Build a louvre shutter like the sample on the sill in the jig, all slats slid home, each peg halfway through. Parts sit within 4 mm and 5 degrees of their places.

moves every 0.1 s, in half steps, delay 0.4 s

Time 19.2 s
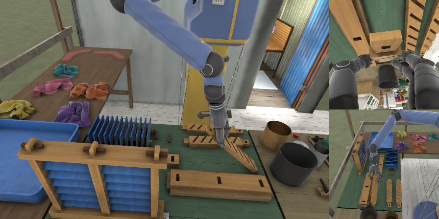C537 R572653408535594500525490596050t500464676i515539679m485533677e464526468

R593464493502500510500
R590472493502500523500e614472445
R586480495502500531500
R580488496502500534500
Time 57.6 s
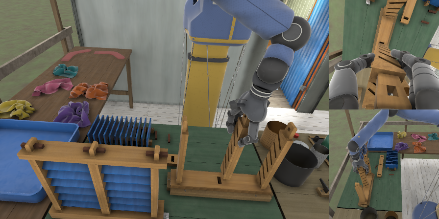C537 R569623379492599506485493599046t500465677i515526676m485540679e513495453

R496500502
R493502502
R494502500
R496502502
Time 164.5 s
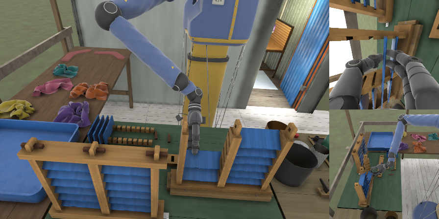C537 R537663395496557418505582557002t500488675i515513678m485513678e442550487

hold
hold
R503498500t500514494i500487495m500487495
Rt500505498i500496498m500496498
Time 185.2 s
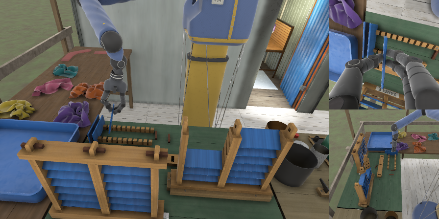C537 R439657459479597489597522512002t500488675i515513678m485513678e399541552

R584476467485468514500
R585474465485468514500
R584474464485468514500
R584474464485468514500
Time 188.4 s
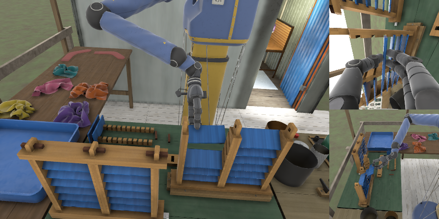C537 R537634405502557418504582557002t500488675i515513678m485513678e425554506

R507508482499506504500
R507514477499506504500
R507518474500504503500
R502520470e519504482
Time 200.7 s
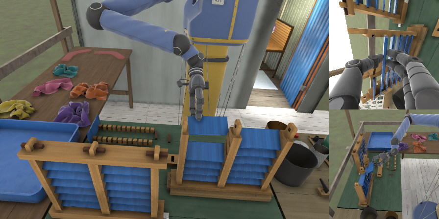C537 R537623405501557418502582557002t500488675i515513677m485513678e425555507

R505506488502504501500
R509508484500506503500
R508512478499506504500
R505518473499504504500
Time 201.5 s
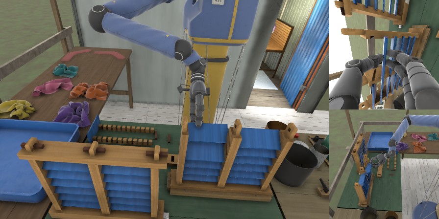C537 R537627399497558418503582557002t500488675i515513677m485513678e429557503

R502502491
Rt500517492i500484493m500483493
R502498501
hold
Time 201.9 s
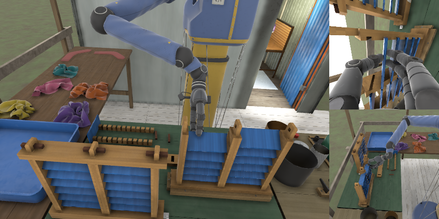C537 R537632392496558418502582558002t500488675i515513677m485513678e432557500

Rt500513494i500488495m500487494
Rt500504498i500496498m500496498
Rt500499500i500501500m500501500
Rt500498500i500502500m500502500
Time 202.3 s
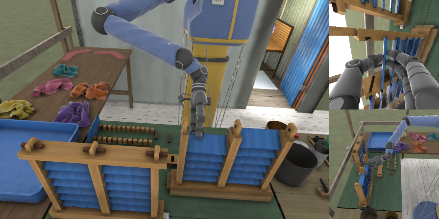C537 R536633391496558418502582558002t500488675i515513677m485513678e432558500

Rt500498500i500502500m500502500
hold
R503494505i500501500m500501500
R505480525
R502466547500502500500
R486466565503508497500m500501500
R467476575505514494500t500498501
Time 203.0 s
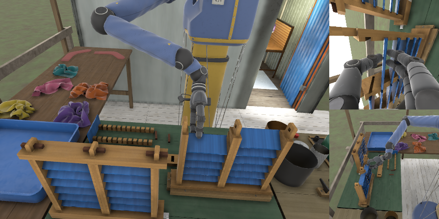C537 R536633391496558418503582558008t500485675i515516678m485515678e432558500

R441496568511522491500t500497501i500501500e480516533
R421518558513530488500m500501500e484514528
R412528550513534488500t500498501
R408532548513534488500t500498501
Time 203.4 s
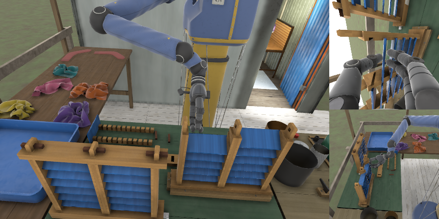C537 R535628399495558419505581558008t500485675i515516678m485516678e429558503

R406530548515534486500
R407532549516534487500
R407530549516534487500e474484533
R407530549515534486500e470462535
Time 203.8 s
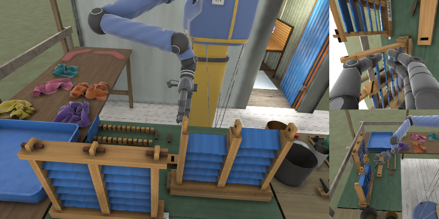C537 R519631412486565425523576561012t500483676i515517678m485517678e424561511

R406530548513534488500e464454538
R406528548513534488500e469466545
R408528548515532486500e469476555
R408528548515532486500
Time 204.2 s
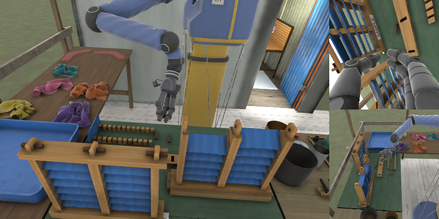C537 R498638422477574437545566561013t500481677i515517678m485517678e418560519

R408528548515532486500
R408528548515532486500
R407530549515532486500
R407530549513532485500
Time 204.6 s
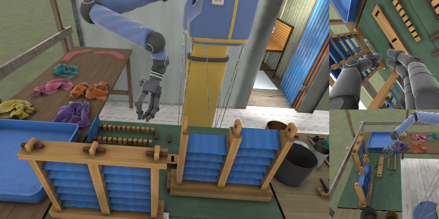C537 R477645433472582451565554553013t500481677i515517678m485517678e411552529

R408528548513532485500
R407528549512530486500
R407528549512530486500
R407528549513532485500
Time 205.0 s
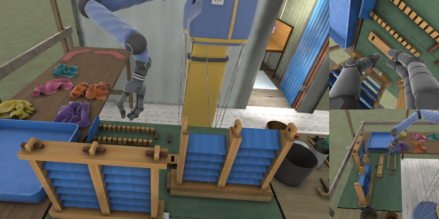C537 R456653443471590467582541540013t500481677i515517678m485517678e404549541

R407526546515532486500e489482531
R408528545513530488500
R417532542510528488500
R435536536509522489500
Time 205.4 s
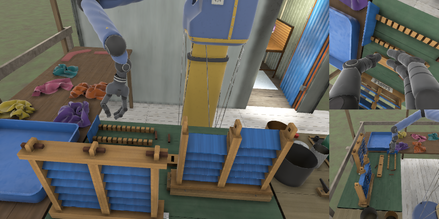C537 R436660453475595482593529523013t500481677i515517678m485517678e400545553

R455538527505516494500
R476538516503508497500
R491522508
R499504504502502501500
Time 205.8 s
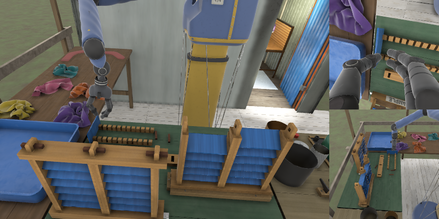C537 R416667463483598496598517503013t500481677i515517678m485517678e398542560

hold
hold
hold
hold
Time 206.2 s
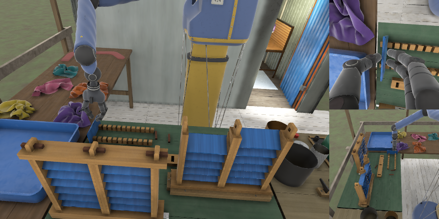C537 R409675466487599501599513496013t500481677i515517678m485517678e398544560

hold
R503496500
hold
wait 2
R500510503
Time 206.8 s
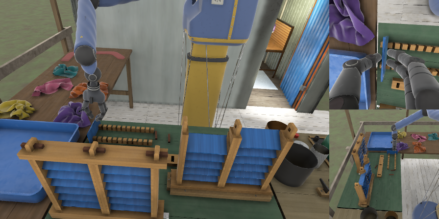C537 R409675466486599501599514495013t500481677i515517678m485517678e398544560

R499522502497500500500
R499526502
R499520502
R500516503
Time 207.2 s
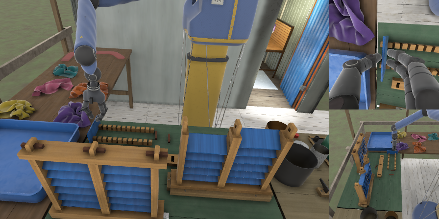C537 R409675466486599501599514495013t500481677i515517678m485517678e398544560

R500510503
R502504501
hold
hold
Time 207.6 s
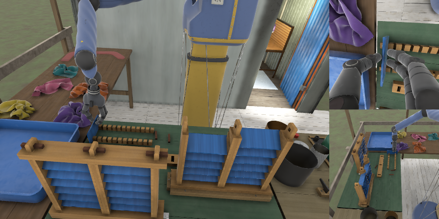C537 R408681466486599500599514495013t500481677i515517678m485517678e398546559

Rt500504500i500497500m500496500
Rt500505500i500496500m500495500
Rt500505500
Rt500505500i500496500m500495500
Rt500501500i500501500m500499500
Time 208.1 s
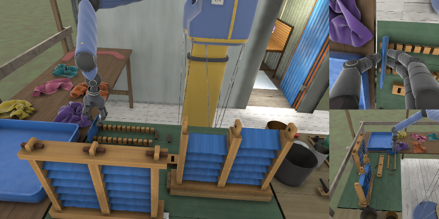C537 R408683466486599500599514495013t500481677i515517678m485517678e399547559

Rt500508496i500495498m500494497
Rt500516492i500488495m500488494
Rt500522489i500483493m500483492
R502492501t500520490
R503472503m500483493
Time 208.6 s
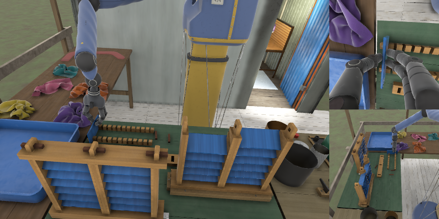C537 R408683466486599500599514495006t500485677i515514678m485514679e399547559

R503448503
R510424501
R521410500500498500500
R543408490497490503500
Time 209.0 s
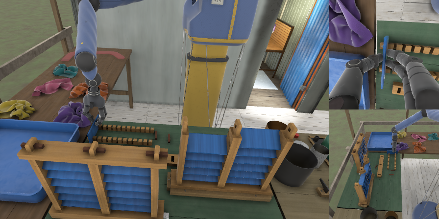C537 R408683466486599500599514495003t500488676i515513677m485513678e399547559

R565418480493482508500e499480492
R581436470491476511500
R592448463488470514500
R597458465487468515500
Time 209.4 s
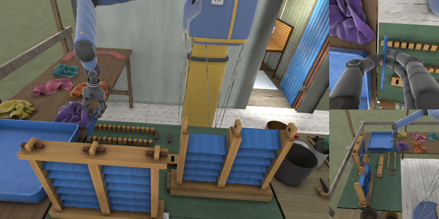C537 R410668466486599499599514495002t500488675i515513678m485513678e397541563

R598458463487468515500
R597458465487468512500
R598458466487468512500
R595458466485468514500
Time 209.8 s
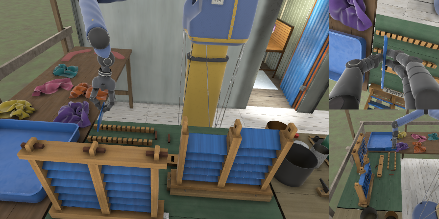C537 R426654460479597489597522512002t500488675i515513678m485513678e397539560

R597458465485468514500e516510453
R595456463485468514500
R595456463485468514500
R597458465487470512500
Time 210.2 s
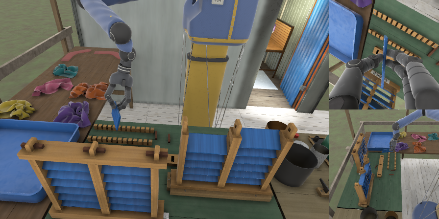C537 R446645452474593473589534532002t500488675i515513678m485513678e400542552

R597460465487468515500
R597458465487468515500
R594458465485468514500t500518492i500483493m500482492
R597456465485468514500e523494449
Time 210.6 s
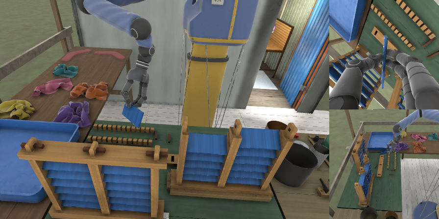C537 R467636443473586457575547547002t500488675i515513678m485513678e404545541

R597458465485468514500e524464442
R595456463485468514500e524444442
R594456465485468514500e521454452
R595456466485468514500e517480465
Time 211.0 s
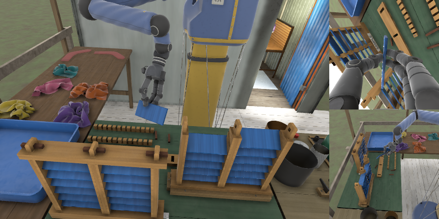C537 R487628435477579443556559558002t500488675i515513678m485513678e411549527

R595458466487468512500e514502478
R595458466487466512500e509524492
R593460466485466511500
R578470465487472509500
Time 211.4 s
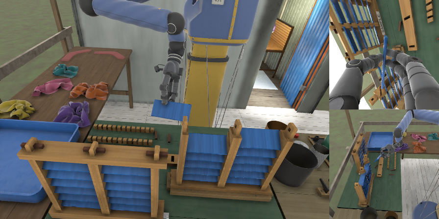C537 R507619426484570430535570562002t500488676i515513678m485513678e418539511

R561480463489480506500
R543496463493486505500
R523506467496492502500
R510506482
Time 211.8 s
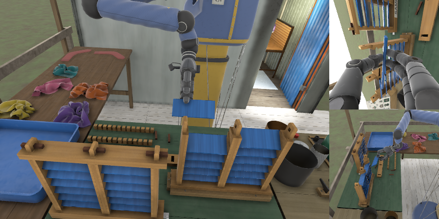C537 R528611418495561421512579560002t500488676i515513678m485513678e424542505

R503500497498498499500
hold
hold
R505496504
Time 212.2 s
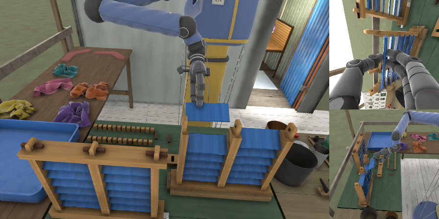C537 R537610409501557418502582557002t500488676i515513678m485513678e426545503

hold
R504498498
R505502491500500497500
R505504485
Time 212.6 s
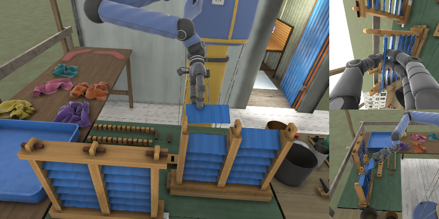C537 R537610408501557418502582557002t500488676i515513678m485513678e425546504

R503506487
R501504490
R501502493
R500502494
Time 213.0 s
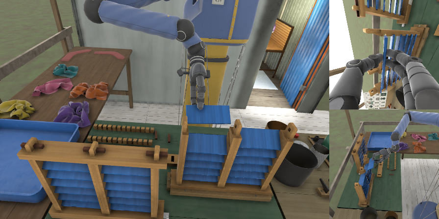C537 R537611407502557418503582557002t500488676i515513678m485513678e425546504

R501504493
R501506490500502500500
R506508487500506503500t500517492i500483492
R509510481499506504500
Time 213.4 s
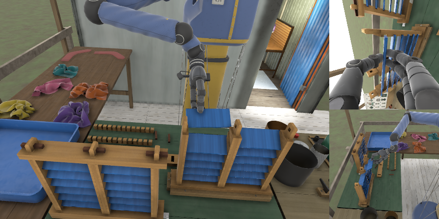C537 R537613404502557418503582557002t500488676i515513678m485513678e425547504

R508514475499506504500
R505518470e519504482
R502522464e513500488
R500520466500502503500e509502489
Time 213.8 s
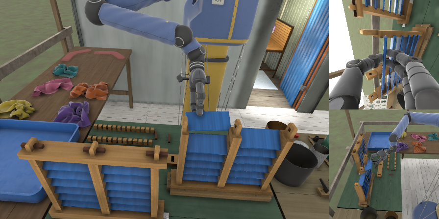C537 R537615402500557418504582557002t500488676i515513678m485513678e427549503

R501514477
R503506487
hold
hold
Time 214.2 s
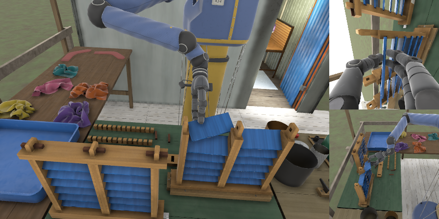C537 R537620394497557418504582557002t500488676i515512677m485512677e430550498

hold
R503494508
R504490514
R503486518
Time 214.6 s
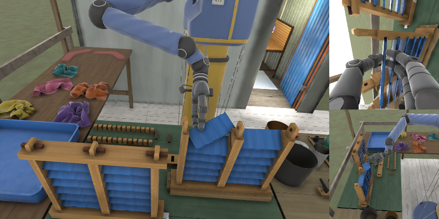C537 R537622391497557418503582557002t500487676i515512678m485511677e432550497

R504484520
R506482521
R505480525
R505476531
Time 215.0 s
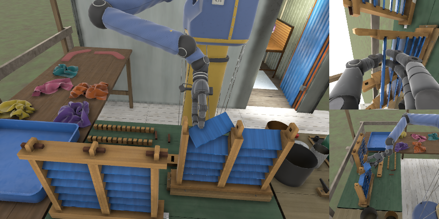C537 R537621392497557418503582557002t500487676i515512677m485512677e431550498

R505472536
R507472538
R507472538
R507474538502502501500e509488489
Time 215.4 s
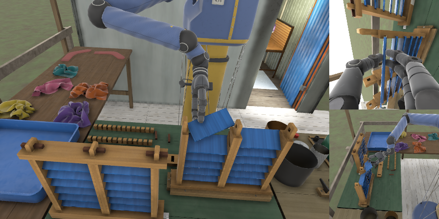C537 R537618397497557418503582557002t500487676i515512677m485512677e430550499

R508476536500506503500e525484468
R515486529503510505500e550462433
R508490515503512508500e573428412
R507488504502512510500e580398411
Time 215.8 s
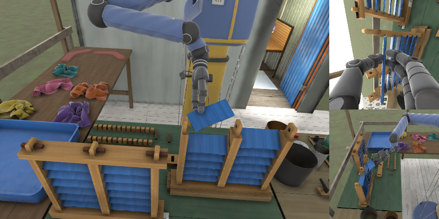C537 R538612405497557418503582556002t500487676i515512677m485512677e430550499

R507492501501510508500e574384424
R500492500501510508500e566376438
R493496502502510507500e566386451
R499496502503508505500e558408463
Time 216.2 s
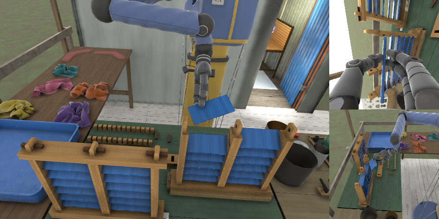C537 R539610410491557418504582557002t500487676i515512677m485512677e439541487

R502500501503506505500e560422467
R503492500502508507500e573416465
R503496500502510507500e601402460
R504498501502512510500e620400459
